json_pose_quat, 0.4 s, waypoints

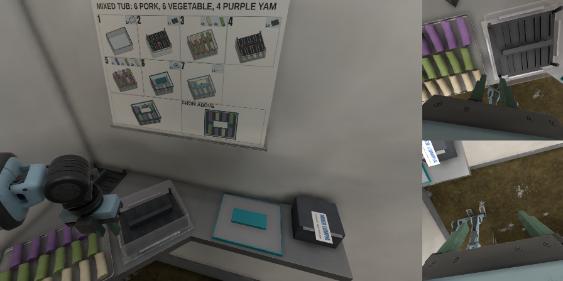R 329 -362 1023, 0 0 -100, 0 -100 0, 110. L 377 346 907, 8 -2 -100, 32 -95 4, 28. Base. Head 14 35. Camera 170 21 1388, 80 20 -57, 24 -97 0
{"right": {"position": [0.329, -0.362, 1.023], "rotation": [0.001, -1.000, 0.000, 0.000], "gripper": 0.110}, "left": {"position": [0.377, 0.346, 0.907], "rotation": [0.016, 0.986, 0.161, 0.037], "gripper": 0.028}, "base": [0.000, 0.000, 0.000], "head": [0.242, 0.610]}

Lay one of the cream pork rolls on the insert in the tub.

{"left": {"position": [0.339, 0.362, 0.890], "rotation": [0.001, 0.932, 0.362, 0.001]}}
